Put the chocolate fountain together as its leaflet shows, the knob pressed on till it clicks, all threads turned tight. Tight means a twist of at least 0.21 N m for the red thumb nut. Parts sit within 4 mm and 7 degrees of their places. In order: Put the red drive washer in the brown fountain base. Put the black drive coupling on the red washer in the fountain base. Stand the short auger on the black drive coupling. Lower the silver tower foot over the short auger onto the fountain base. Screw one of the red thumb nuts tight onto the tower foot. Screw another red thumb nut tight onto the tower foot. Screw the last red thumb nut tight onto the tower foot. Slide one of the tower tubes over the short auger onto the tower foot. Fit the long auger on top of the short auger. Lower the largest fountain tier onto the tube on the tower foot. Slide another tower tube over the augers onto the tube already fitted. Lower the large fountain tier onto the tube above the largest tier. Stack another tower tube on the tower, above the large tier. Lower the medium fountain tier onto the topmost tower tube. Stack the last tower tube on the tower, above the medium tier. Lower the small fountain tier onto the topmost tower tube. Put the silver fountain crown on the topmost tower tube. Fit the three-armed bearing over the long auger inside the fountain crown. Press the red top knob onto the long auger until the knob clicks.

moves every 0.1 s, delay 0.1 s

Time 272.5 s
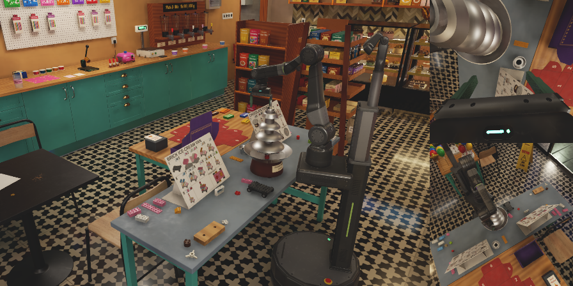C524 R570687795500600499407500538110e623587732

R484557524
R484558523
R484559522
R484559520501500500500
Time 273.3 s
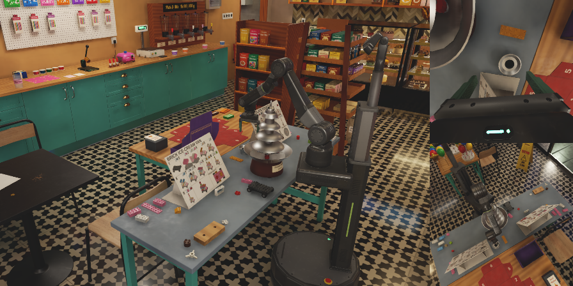C524 R555738814500600499407500538110e592613761

R488545512
R492531508
R496518504
R499508501
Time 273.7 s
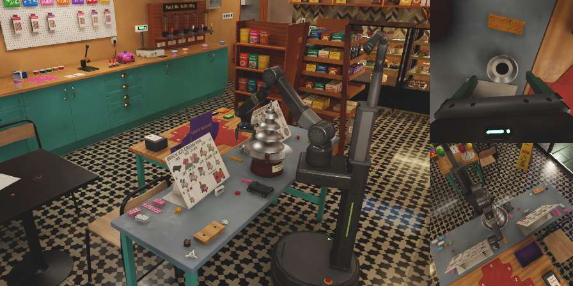C524 R551752819500600499407500538110e585623767

R500502500
hold
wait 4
R501498498
hold
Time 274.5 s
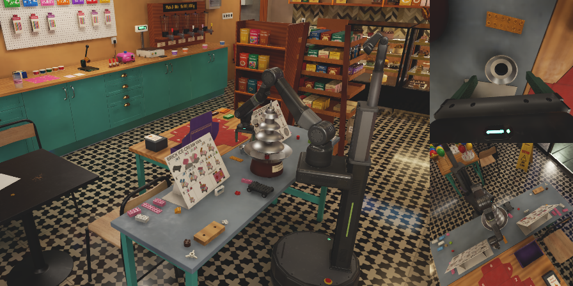C524 R551754819500600500407500538110e584624768

hold
hold
R500505499
R500511499
